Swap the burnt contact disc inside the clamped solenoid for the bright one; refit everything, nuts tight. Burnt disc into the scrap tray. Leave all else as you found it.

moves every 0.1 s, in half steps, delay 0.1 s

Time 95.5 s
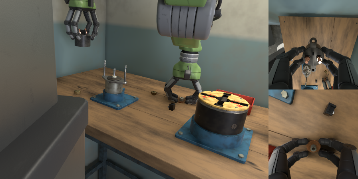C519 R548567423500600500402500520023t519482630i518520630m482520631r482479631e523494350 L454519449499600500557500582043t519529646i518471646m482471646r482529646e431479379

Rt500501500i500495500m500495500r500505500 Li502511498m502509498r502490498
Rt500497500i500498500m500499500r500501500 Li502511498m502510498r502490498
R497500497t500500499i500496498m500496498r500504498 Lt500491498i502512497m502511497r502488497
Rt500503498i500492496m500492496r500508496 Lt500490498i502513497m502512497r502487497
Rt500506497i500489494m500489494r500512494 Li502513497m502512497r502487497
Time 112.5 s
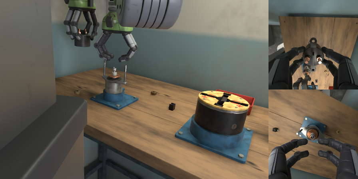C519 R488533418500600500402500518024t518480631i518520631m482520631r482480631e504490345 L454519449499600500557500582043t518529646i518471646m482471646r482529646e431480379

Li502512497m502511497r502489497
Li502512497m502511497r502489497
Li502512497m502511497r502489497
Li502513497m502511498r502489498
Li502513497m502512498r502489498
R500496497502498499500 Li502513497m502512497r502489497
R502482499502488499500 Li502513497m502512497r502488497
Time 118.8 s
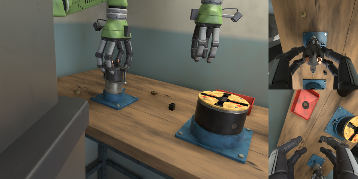C519 R555523413499600500491500400045t519464647i518526647m482525647r482474647e524475344 L487538414500600500558500581043t519529646i518470646m482471646r482529646e439491356

Lt500498500i501503500m501503500r501497500
L499498498500498500500t500501500i500499500m500499500r500501500
Lt500501500i500499500m500499500r500501500
L497496497t500502500i500498500m500498500r500502500
L497482497500502500500t499502500i500498500m500498500r500502500
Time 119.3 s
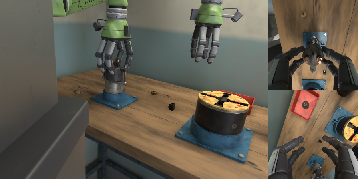C519 R555523413499600500491500400052t519466647i518534647m482534647r482466647e524475344 L488538414500600500557500582046t519531647i518469647m482469646r482531646e439491356

R496498498 L494462500500500500500t499504500i500497500m500496500r500503500
R484498509 L481440503500492500500t500503500m500497500
R468498522 L464430507500486500500
R449498536 L431448517500480500500r500502500
R432498550 L403474525500476500500m500499500
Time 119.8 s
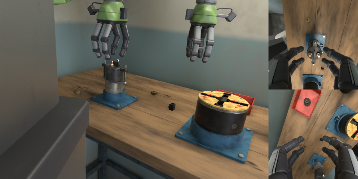C519 R551523417499600500491500400052t519466647i518534647m482535647r482465647e523475346 L482525415500600500552500586053t519535647i518466647m482466646r482533646e438488357

R419500559 L390494528498474501500
R416506561 L390506528498472501500
R429530552 L400530525500472503500
R447558540 L417554520501474502500
R470582520 L449580511501476502500
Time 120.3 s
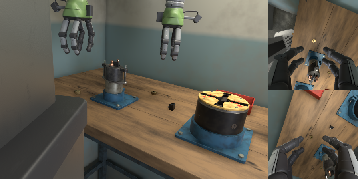C519 R530528432500600499491499400053t519466647i518534647m482535647r482465647e518475356 L454528423500600500528500596053t519535647i518466647m482465646r482535646e427489356

R491594505 L480594504501476502500
R502588496 L496590498501480502500
R503574495 L500576497501484502500
R502554496 L500556497
R500534497 L500536497502498499500
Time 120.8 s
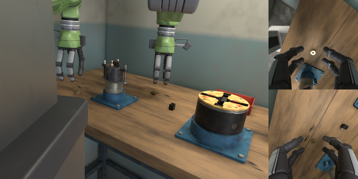C519 R528551434499600499491499400053t519466647i518534647m482535647r482465647e517483358 L450550425499600499510501600053t519535647i518466647m482465646r482535646e423497353

R500516497 L500518497
R500506497 L500506497
R500502497 L500502497
hold
hold
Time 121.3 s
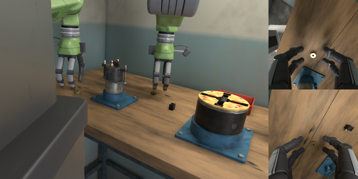C519 R528554434499600500491500400053t519466647i518534647m482535647r482465647e517484358 L450555424500600500510500600053t519535647i518466647m482465646r482535646e423497352

hold
R499510498t500506500i500494500m500495500r500505500 L500508497t500495500i500505500m500505500r500495500
R499522498 L500520497
R499526498t500506500m500494500r500506500 L500526497t500495500i500505500
R499524498t500501499i500498499m500498499r500502499 L500526497t500495500i500505500m500505500r500495500
R499520498t500509498i500487497m500488497r500512497 L500522497t500496499i500506499m500506499r500494499
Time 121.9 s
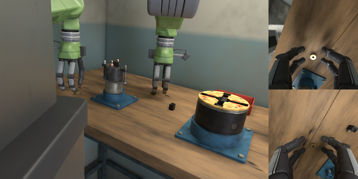C519 R528559434499600499491499400042t519471647i518529647m482530647r482469647e517485358 L450558424500600500510500600044t519530647i518470647m482469646r482531646e423498352

R500516497t500502500i500498500m500497500r500503500 L500516497t500484495i500522493m500522493r500478493
R502508499t500506499i500491498m500491498r500509498 L497510497t500498500i500503500m500503500r500497500
Rt500497501i500504501m500503501r500497501 L499504498t500502501i500496501m500497501r500503501
R499500498 Lm500490504r500510504
Lm500494502r500506502
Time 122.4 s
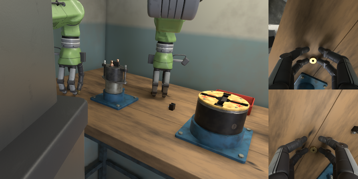C519 R528563434499600500491499400029t519477646i518522645m482522645r482478645e517486359 L450563424500600500510500600027t519523646i518479645m482479645r482521645e423498352

Lm500498501r500502501
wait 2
Rt500506500i500495500m500495500r500505500 Lt500495501i500505501m500506500r500494500
Rt500512500i500489500m500489500r500511500 L500500497500498500500t500489501i500510501m500512500r500488500
R497498497t500512500i500488500m500489500r500511500 Lt500488500i500512500m500513500r500487500
Rt500506500i500490500m500490500r500511500 L500500497500500500500t500498499i500503499m500503499r500497499
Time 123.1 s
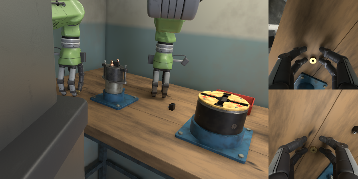C519 R528563434499600500491500400027t519479647i518522647m482522646r482477646e517486359 L450563424500600500509500600028t519521647i518477647m482478647r482522647e423498352

R499498498t500505500i500495500m500495500r500505500 Lt500493497i500510496m500510496r500490496
Rt500502499i500498499m500497499r500503499 Lt500489495i500516493m500518492r500482492
Rt500507497i500493496m500490495r500510495 L499498498t500485494i500520491m500522490r500478490
Rt500510495i500486493m500482492r500517492 Li500514494r500479491
Rt500512494i500483491m500478490r500521490 Lt500495498i500508497m500521491
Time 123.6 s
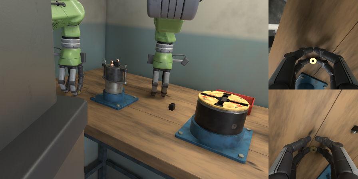C519 R528563434499600500491500400007t519488646i518512645m482517647r482483647e517486359 L450563424500600500509500600000t519507643i518495642m482484646r482516646e423498352

Rt500508496i500488494m500479491
Rt500504498i500494497m500483493r500516493 Lt500498499i500504498m500517493r500483493
R499496498t500496501i500504502m500493498r500506498 L499496498t500504502i500494503m500507498r500493498
R499482498t500494502i500507503m500496499r500503499 L499484498t500507502i500491503m500504499r500496499
R499464498 L499470498t500506502i500492503
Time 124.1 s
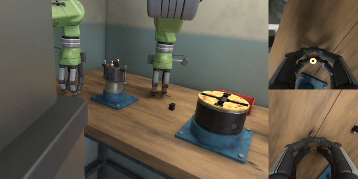C519 R528563434499600500491500400000t519493643i518506642m482516646r482484646e517486359 L450562424500600500509500600000t519508643i518494642m482484646r482516646e423498352

R500442497500492500500t500500501i500501500m500492497r500508497 L500452497500492500500t500498499i500503499m500512496r500488496
R500420497500480500500t500507497i500491496m500484494r500516494 L500434497500482500500t500490496i500513494m500520492r500480492
R499400498500474500500t500512495i500484493m500479491r500522491 L499418498500474500500t500489495i500515493m500522491r500478491
R496390495500470500500i500487494m500479491r500521491 L502408499500468500500t500493497i500510495r500479491
R487390482499466498500t500504498i500494497m500483493r500517493 L507402496498466501500t500498499i500504498m500517493r500483493
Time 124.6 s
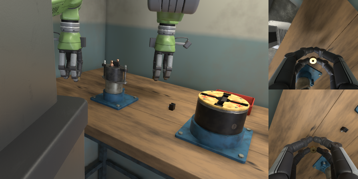C519 R528545434499600500503500400000t519493643i518505642m482516646r482484646e517482357 L450548424500600500497500600000t519507643i518495642m482484646r482516646e423496352

R475400464497466500500t500496501i500505502m500493498r500506498 L515404493498464501500t500505502i500494503m500507498r500493498
R455432438498468501500t500494502i500508503m500496499r500503499 L530418485500464500500t500507503i500491504m500504499r500496499
R439464418498468501500r500504499 L547438478499466498500t500506502i500492503
R429486411497468500500t500502499i500497499m500488495r500512496 L566462473497470500500t500498499i500502498m500512495r500488495
R424496420497472500500t500510496i500487494m500481492r500520492 L576482475498476501500t500490495i500514493m500520491r500480491
